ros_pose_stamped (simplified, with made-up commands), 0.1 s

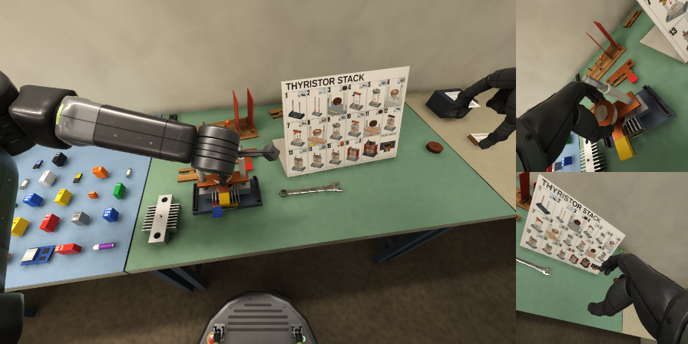R 408 -404 314, 0 0 -100, 100 0 0, 70, tips 15 4 124, 24 89 125, 7 89 125, -10 40 66, -22 39 59. L 438 96 133, 0 15 -99, -99 -16 -2, 45, tips 16 -16 124, 23 -77 125, 7 -76 125, -10 -43 56, -22 -42 50. Base. Head 0 48. Camera 104 -2 562, 62 0 -79, 0 -100 0
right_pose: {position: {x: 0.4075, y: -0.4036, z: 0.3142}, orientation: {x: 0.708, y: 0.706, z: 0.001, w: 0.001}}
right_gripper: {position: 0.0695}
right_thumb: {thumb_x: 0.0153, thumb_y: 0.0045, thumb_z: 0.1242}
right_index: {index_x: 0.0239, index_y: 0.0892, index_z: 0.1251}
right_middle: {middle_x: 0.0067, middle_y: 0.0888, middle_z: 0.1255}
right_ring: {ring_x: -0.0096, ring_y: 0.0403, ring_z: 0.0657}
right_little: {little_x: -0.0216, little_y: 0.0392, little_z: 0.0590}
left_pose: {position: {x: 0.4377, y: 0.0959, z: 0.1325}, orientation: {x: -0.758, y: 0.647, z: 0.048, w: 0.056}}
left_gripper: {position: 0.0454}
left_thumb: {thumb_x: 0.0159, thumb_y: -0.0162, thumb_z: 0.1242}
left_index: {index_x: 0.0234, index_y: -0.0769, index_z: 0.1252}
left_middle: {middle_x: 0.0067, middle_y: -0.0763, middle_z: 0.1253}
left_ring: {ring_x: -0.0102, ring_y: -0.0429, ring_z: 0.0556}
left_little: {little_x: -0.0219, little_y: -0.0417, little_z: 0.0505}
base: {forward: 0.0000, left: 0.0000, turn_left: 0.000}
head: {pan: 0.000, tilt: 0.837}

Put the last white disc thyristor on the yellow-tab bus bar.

right_gripper: {position: 0.0694}
right_thumb: {thumb_x: 0.0153, thumb_y: 0.0043, thumb_z: 0.1243}
right_index: {index_x: 0.0238, index_y: 0.0894, index_z: 0.1251}
right_middle: {middle_x: 0.0068, middle_y: 0.0887, middle_z: 0.1255}
right_ring: {ring_x: -0.0097, ring_y: 0.0403, ring_z: 0.0659}
right_little: {little_x: -0.0214, little_y: 0.0392, little_z: 0.0591}
left_pose: {position: {x: 0.4377, y: 0.0959, z: 0.1286}, orientation: {x: -0.758, y: 0.647, z: 0.048, w: 0.056}}
left_gripper: {position: 0.0309}
left_thumb: {thumb_x: 0.0173, thumb_y: -0.0361, thumb_z: 0.1203}
left_index: {index_x: 0.0227, index_y: -0.0653, index_z: 0.1232}
left_middle: {middle_x: 0.0065, middle_y: -0.0670, middle_z: 0.1231}
left_ring: {ring_x: -0.0104, ring_y: -0.0431, ring_z: 0.0553}
left_little: {little_x: -0.0214, little_y: -0.0412, little_z: 0.0514}
head: {pan: 0.002, tilt: 0.837}
